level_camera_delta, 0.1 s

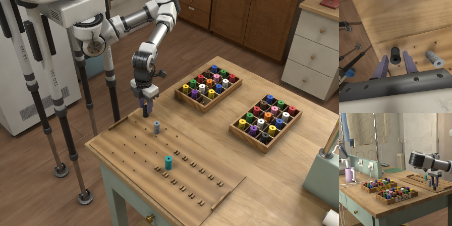R -90 920 1011, 1 100 -1, 73 -1 -69, 38. Base. Camera 1874, 1 69 73, 100 -1 0

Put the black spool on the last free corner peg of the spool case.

R500500500500500500462 B500500500
